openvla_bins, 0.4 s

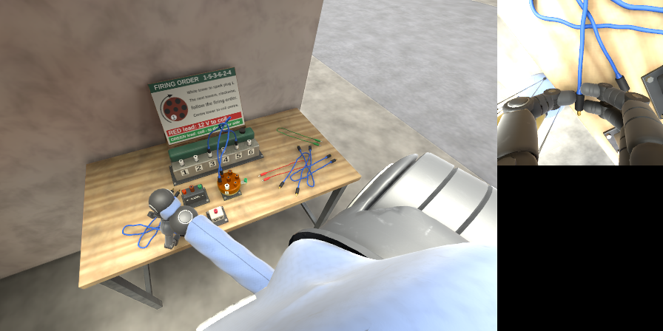R -281 279 902, -3 64 77, 23 -75 63, 8, tips 0 -18 158, 15 10 160, -15 16 159. Base. Head -38 50. Camera 900, 0 -64 -77

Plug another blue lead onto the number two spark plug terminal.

118 112 118 135 125 130 0 128 128 128 128 128 128 128 128 128 128 128 128 128 128
